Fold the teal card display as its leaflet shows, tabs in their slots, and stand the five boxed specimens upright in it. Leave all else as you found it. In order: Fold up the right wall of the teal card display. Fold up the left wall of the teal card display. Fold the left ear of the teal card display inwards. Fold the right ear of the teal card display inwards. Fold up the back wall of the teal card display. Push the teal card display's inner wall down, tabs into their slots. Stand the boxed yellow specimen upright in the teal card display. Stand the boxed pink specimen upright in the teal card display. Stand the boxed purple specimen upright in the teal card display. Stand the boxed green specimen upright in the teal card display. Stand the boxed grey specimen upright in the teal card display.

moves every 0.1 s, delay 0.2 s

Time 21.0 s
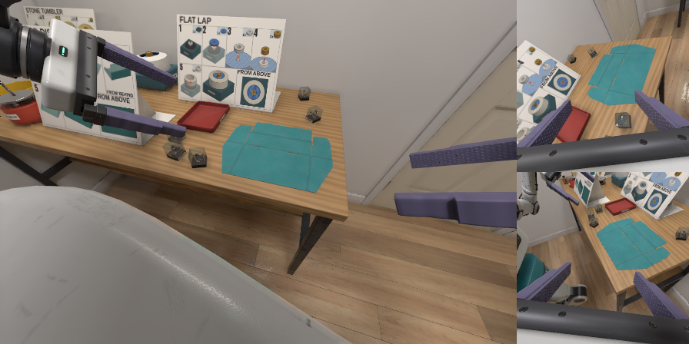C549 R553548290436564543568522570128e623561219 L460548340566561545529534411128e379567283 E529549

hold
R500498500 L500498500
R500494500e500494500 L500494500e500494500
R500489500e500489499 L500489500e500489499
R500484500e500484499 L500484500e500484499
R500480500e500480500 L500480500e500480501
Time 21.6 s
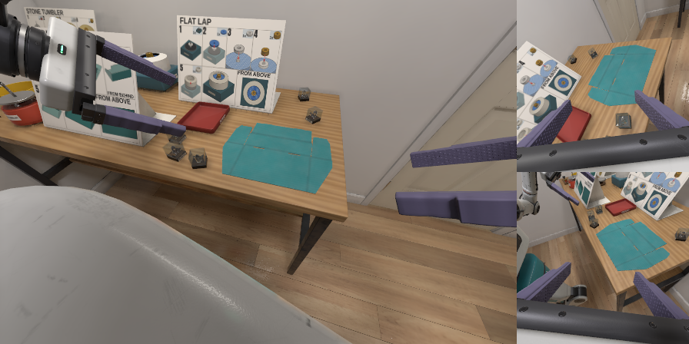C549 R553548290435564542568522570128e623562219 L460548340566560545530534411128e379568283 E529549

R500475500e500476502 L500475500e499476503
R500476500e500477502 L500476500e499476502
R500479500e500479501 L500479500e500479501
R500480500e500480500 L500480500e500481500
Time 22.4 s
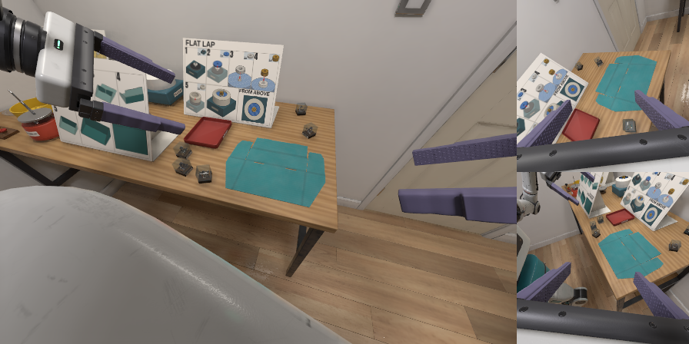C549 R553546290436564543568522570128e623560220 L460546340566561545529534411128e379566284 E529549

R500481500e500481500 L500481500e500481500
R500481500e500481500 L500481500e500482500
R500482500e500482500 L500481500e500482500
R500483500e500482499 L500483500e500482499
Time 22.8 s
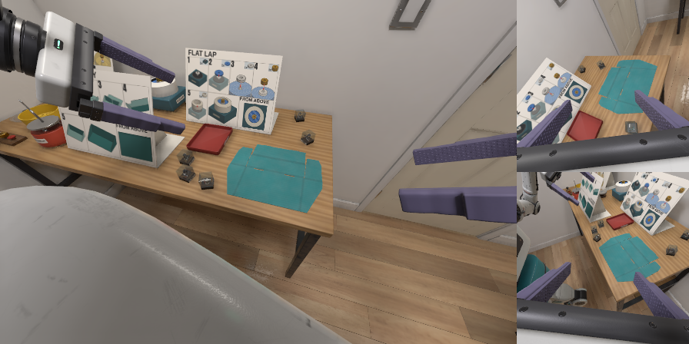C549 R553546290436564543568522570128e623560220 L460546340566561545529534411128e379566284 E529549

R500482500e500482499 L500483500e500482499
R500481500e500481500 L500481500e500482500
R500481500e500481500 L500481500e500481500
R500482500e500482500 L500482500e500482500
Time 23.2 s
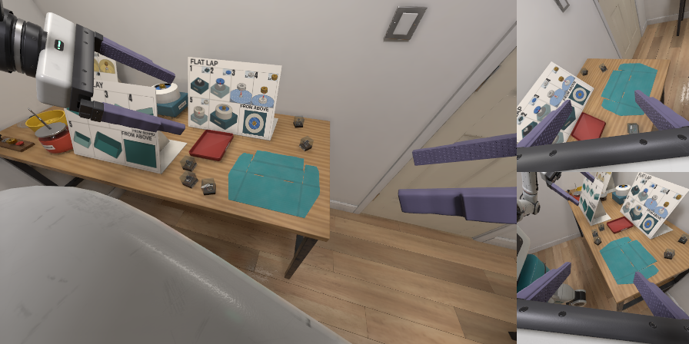C549 R553546290436564543568522570128e623561220 L460546340566561545529534411128e379567284 E529549

R500483500e500483500 L500482500e500482500
R500484500e500484499 L500484500e501484499
R500488500e499486496 L500488500e501487496
R500493500e500492497 L500494500e501493496
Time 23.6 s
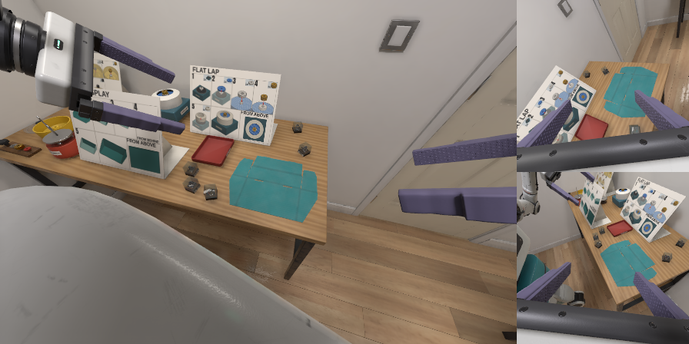C549 R553547290436564542568522570128e623561220 L460546340566561545529534411128e379567284 E529549

R500498500
hold
hold
hold
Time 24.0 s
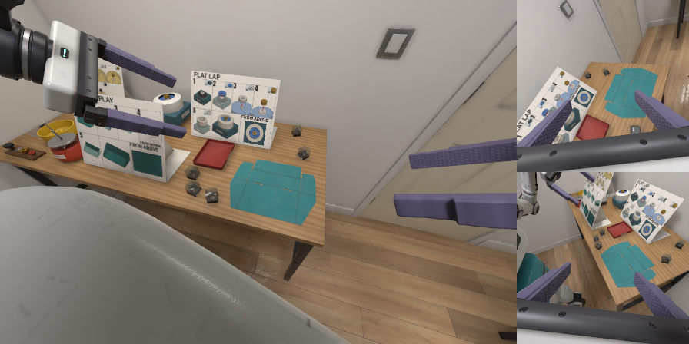C549 R553549290436564543568522570128e623562219 L460548340566561545529534411128e379567283 E529549

L500499500
B502500504
B509500517
B518501534
L499501502 B526501549
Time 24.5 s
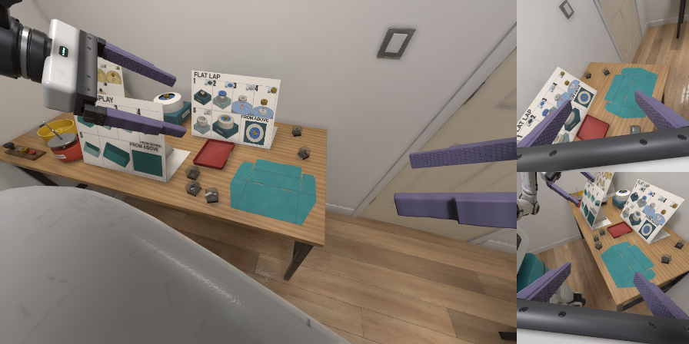C549 R553548290436563543568522570128e624562222 L460548340566560545529534411128e379567283 E529549

B531501559
R499500501 B533502563
B531502561
B527501552
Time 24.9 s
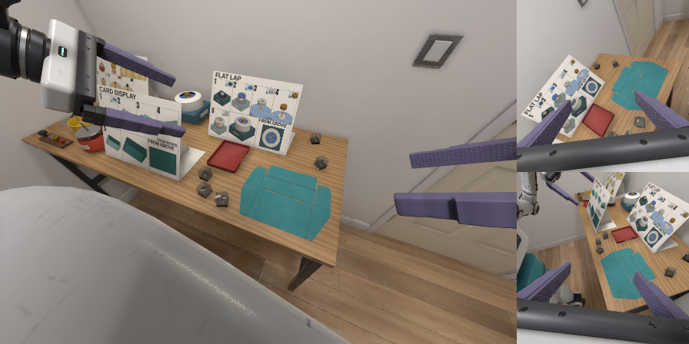C549 R553548290436563543568522570128e624562224 L460548340566560545529534411128e379567282 E529549

B520501539
B511501522
L500499499
R501499498 L501499498
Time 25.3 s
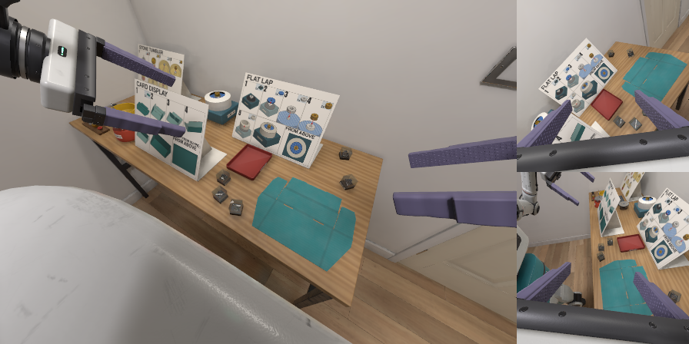C549 R552548290435564542568522570128e623561219 L460548340566560545529534411128e379567283 E529549

hold
hold
hold
hold
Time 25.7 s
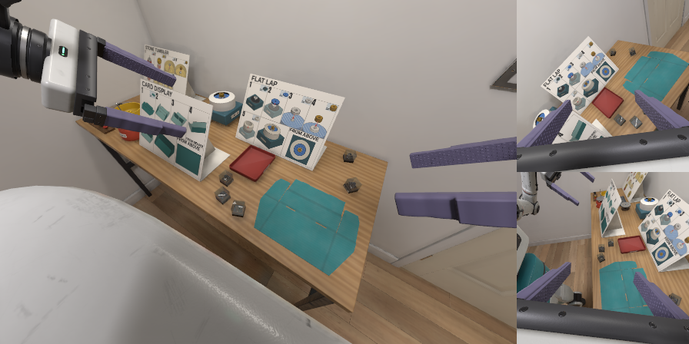C549 R553548290436563543568522570128e623562219 L460548340566560545529534411128e379567283 E529549

hold
R504509501495506498477 L503510516498493497477
R508519502491512497460 L506520532496486494460
R510523502490514497460 L506525537496483493460
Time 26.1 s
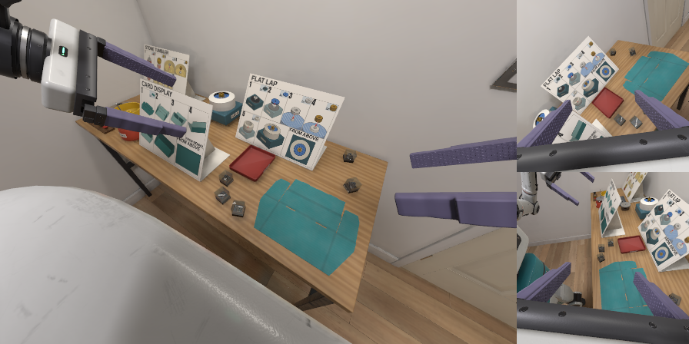C549 R553550290438566543571523567128e623561219 L461550343565560547534533412128e379568283 E529549

R510523501490514496460 L506526538497483493460
R511523501490514495460 L507527538497483493460
R511524501491514496460 L507530538497483492460
R511524501491514496460 L510533536497483492469
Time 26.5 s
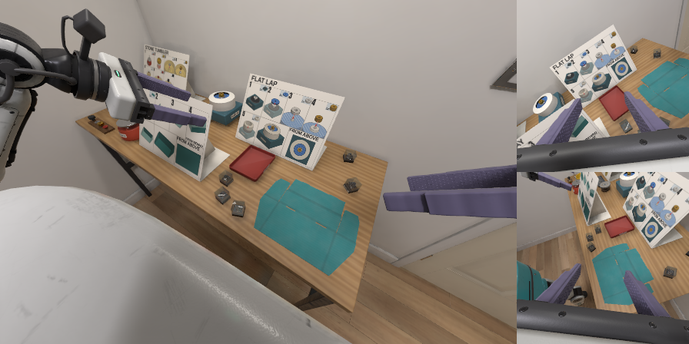C549 R558560291452576544585527546088e625559217 L464561359557557559558523422066e379568281 E529549

R511525501491514495460 L513536534496484491465e499489510
R511526502492515494464 L516539530495486491500e499485515
R511526502493515495460 L519541524494488491485
R510523501495512495460 L520535515494492492500
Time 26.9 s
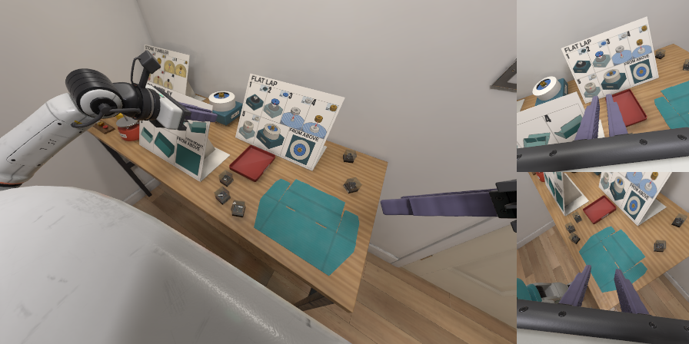C549 R563572292467584543594525522048e625559217 L470578374550555567576509436011e379563286 E529549

R508520500496510496460 L520528506494495494500e504481521
R507518500497510496477 L520526502494496495500e505476523
R507518500497509496500 L518525500494497496500e506486519
R507518501497508497500 L517523497493499497500e510514511
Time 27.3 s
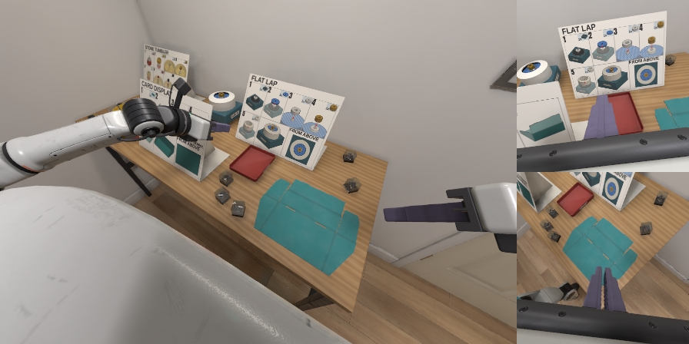C549 R566580292478589541598521506006e624560217 L478590378548556567582497443000e380557294 E529549

R507518501498508497500 L519521494493500497500e514531507
R507519501498509496500 L521523491493500498500e517534506
R510526501498512495500 L526528485491501500500e522536508
R513534501498515493500 L532532477489502502500e527537510
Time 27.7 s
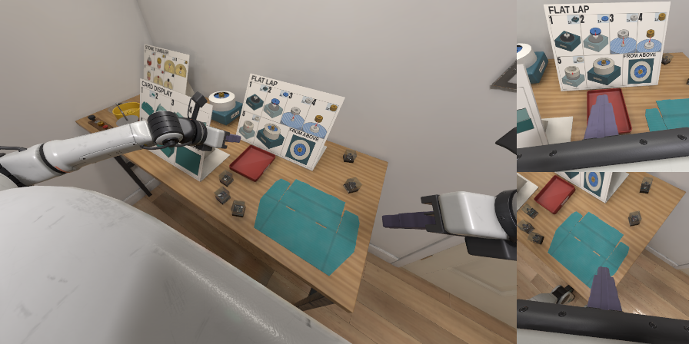C549 R570588292489591540598516492000e624561217 L486600376550561562583488445000e385560300 E529549

R514539502499516492500 L532533469489503505500
R514541502500516492500 L528533465489503508500
R515544502502516493500 L520532464491503511500
R516546502504515493500 L512530465494502515500
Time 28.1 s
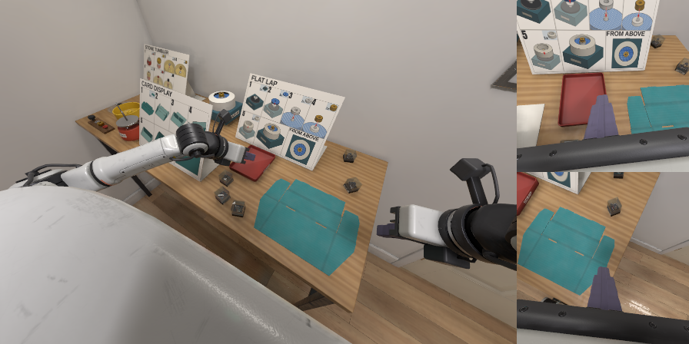C549 R575604293507592538595505470000e621567218 L499614365548572550582483445000e396576303 E529549

R516546502505514492500 L503526469497501517500
R514543502506513493500 L496520476499500517500
R508527502504508496500 L495512487500500511500
R503509501
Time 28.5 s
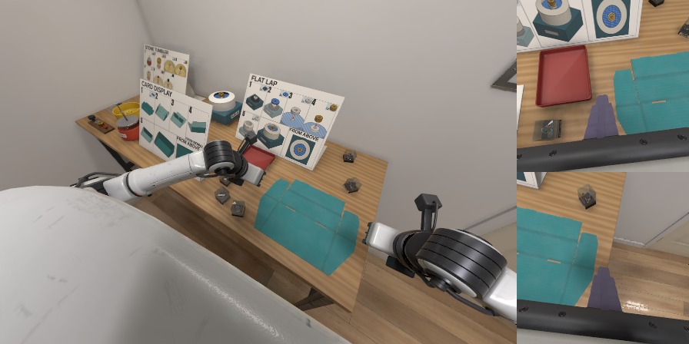C549 R582624294526588539586497449000e617576216 L503627351531585543583498444000e409586307 E529549

hold
hold
R498516501 L502515499
R495530502 L504530498
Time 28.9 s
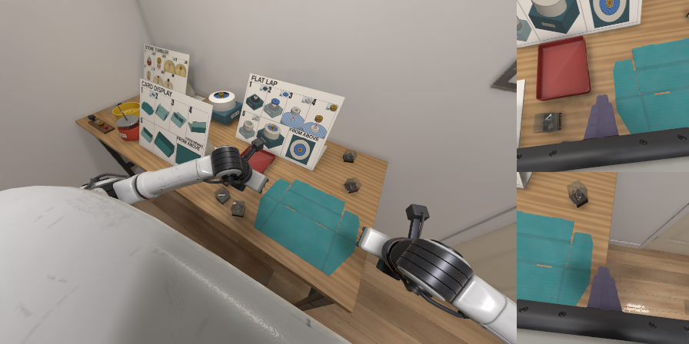C549 R584629294530587540583497445000e616579214 L502629349525587543583504444000e413588308 E529549

R495528502 L504529497
R496519502 L504519497
R494509504 L505509496
R492501505 L508501495
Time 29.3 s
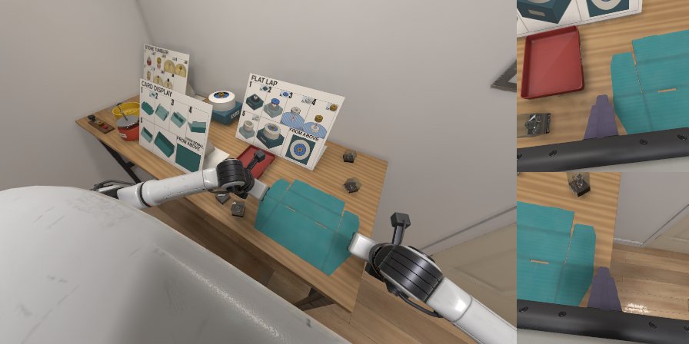C549 R582639295530587540583497445000e613583214 L504639348525587543583504444000e414591305 E529549

R492495505 L508495495
R495488504 L506488496499500499500
R495483503 L505483497
R493483504 L506483495
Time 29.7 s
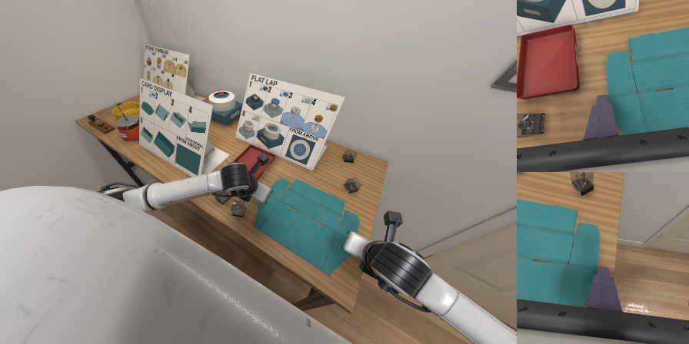C549 R580639296531587539583496444000e612584216 L506638346524587544583505445000e416592304 E529549

R491483507501500501500e502491515 L509484493
R492485506e504486516 L509484494
R502492498e508488501 L501482500
R511500492 L493481503500502499500
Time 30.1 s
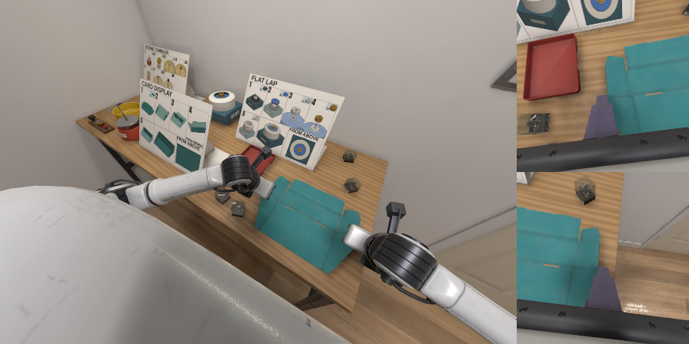C549 R578632298531586539583496444000e612582220 L508631345524587544583504445000e418592307 E529549

R511509493 L497488494500508498500
R505516497 L505496482500514498500
R501519499 L509500477501516497500
R501518499 L510501475501517497500
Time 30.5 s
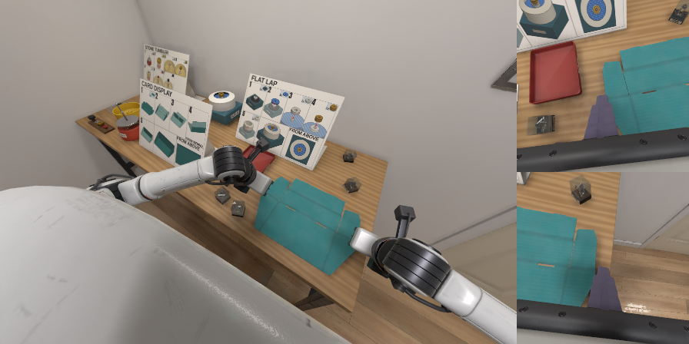C549 R581633296530587540583497444000e615579218 L507625343530586541578502438000e416589308 E529549

R499510501 L510501475501518497500
R497503502 L510503474501518497500
L512506474501517496500
R499500500 L514509473500517496500
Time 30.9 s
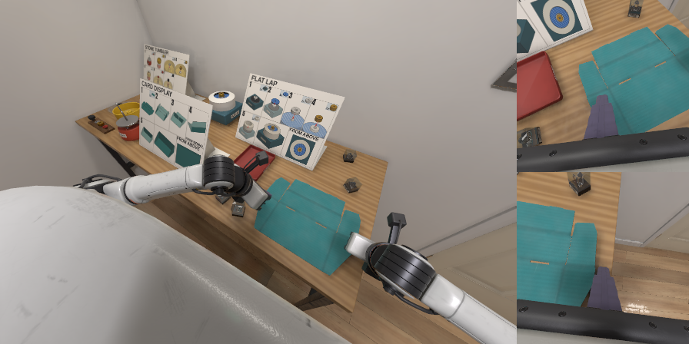C549 R581639296530587540583497444000e614581216 L511626332544584533559501419000e409587306 E529549

L515512472501518496500
L516515471501518496500
L516515471501517496500
L516515472501516496500
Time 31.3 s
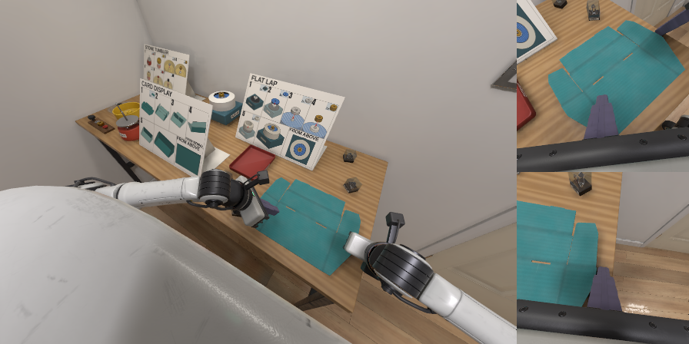C549 R581639296530587540583497444000e614581216 L518631318557580519532500405000e405586303 E529549

L513515477501513497500
L509514483501510497500
L504513491500506498500
R499499501 L500512497
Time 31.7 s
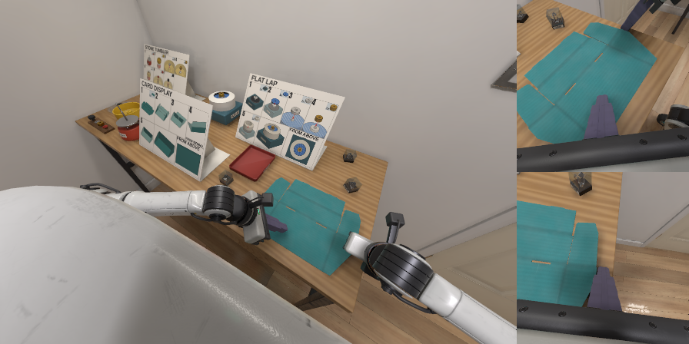C549 R581639296530587540583497444000e614581216 L524637308563577509514500401000e406588302 E529549

R495494503502500502500 L499509499
R492489506503500505500
R488485509505499509500
R485484511508499512500
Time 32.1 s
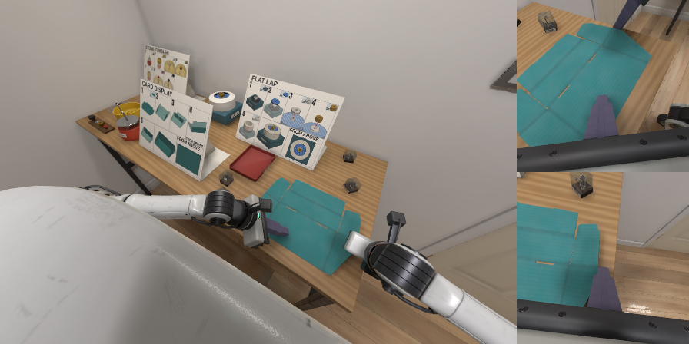C549 R580637297528587541583500444000e614581217 L525639307565575507510501401000e405588301 E529549

R481487512509500514500
R477491514509500514500
R474495516509499513500
R476497516507500511500
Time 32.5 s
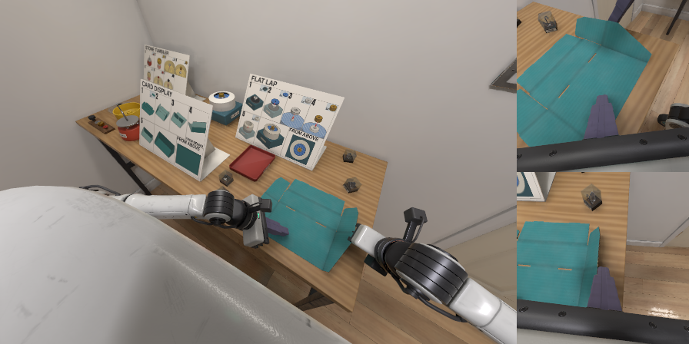C549 R574631301514585551581519445000e616580213 L525639308565575508511501401000e405588301 E529549

R478502515504500507500
R481506513e490508514
R485509511e491507514
R488510508e492507510
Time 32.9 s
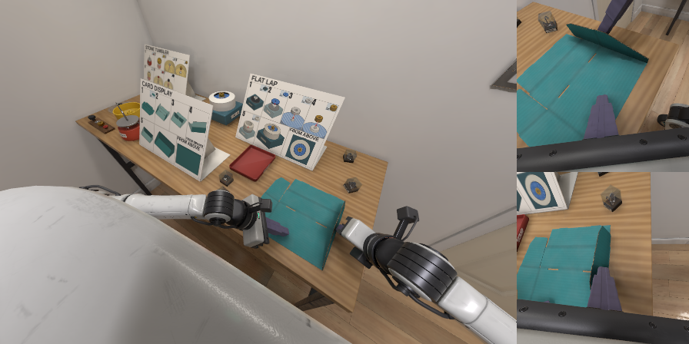C549 R563631308503582558578534447000e612584215 L525639307565575508511501401000e406588301 E529549

R493507505
hold
hold
hold
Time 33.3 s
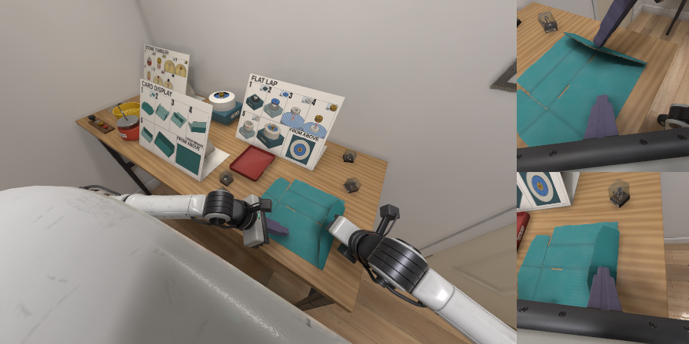C549 R560634310504582558578534447000e610586218 L525639308565575508511501401000e405588301 E529549

hold
hold
hold
hold
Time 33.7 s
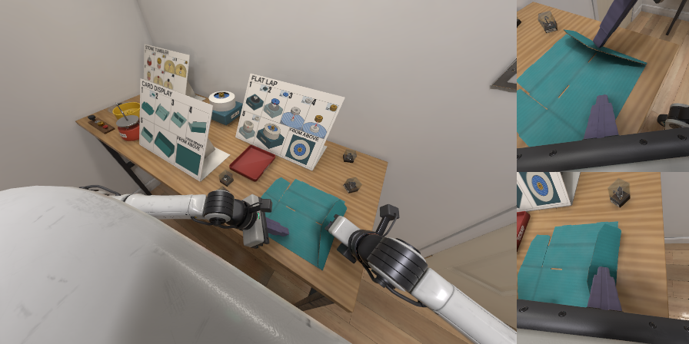C549 R560634310504582558578534447000e610586218 L525639307565575508511501401000e405588301 E529549

hold
hold
R487491496501492497500
R476483492502485494500
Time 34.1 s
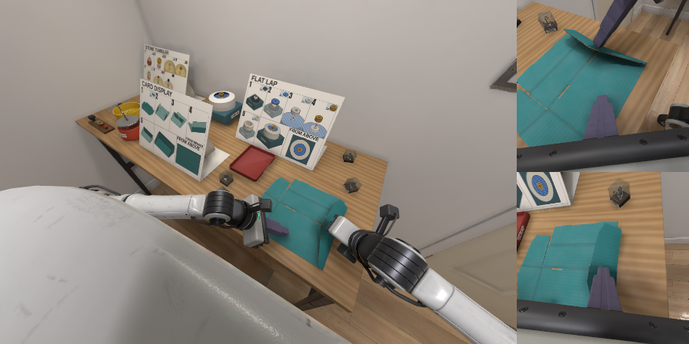C549 R560634310504582558578534447000e610586218 L525639307565575508511501401000e405588301 E529549

R473482490503484493500
R478486491503484493500
R484494495502483493500
R490501498502484493500 L499507499
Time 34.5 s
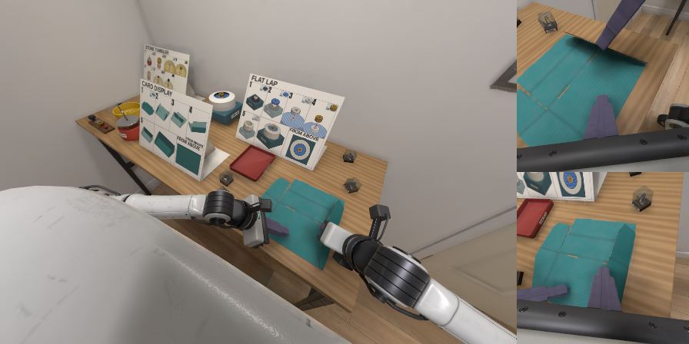C549 R549626306498579561591527468000e610585220 L525639307566575507511501401000e406588301 E529549

R493503499502484493500 L498499500499499503500
R493504498502484493500 L496489502499497503500
R492504498502484493500 L492481511499492503500e500494506
R493504498502484493500 L486482519499486504500e500494506
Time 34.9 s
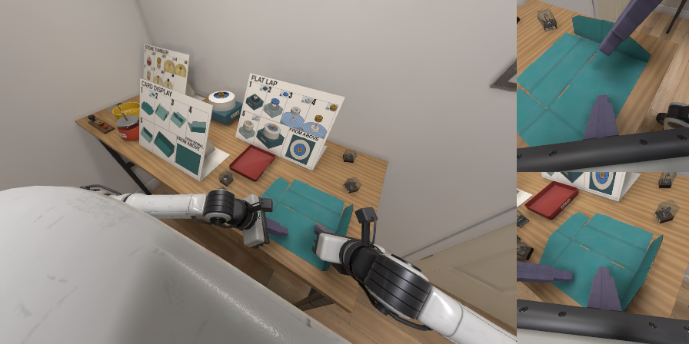C549 R546627305492578562598518490000e612583220 L524638307564577508512500401000e406588301 E529549

R493505498502484493500 L485488524499483504500e501497503
R493505498502484494500 L486493527499483504500e502500501
R493508497502485494500 L487496527499483503500
R493513495502487495500 L487498528499483503500
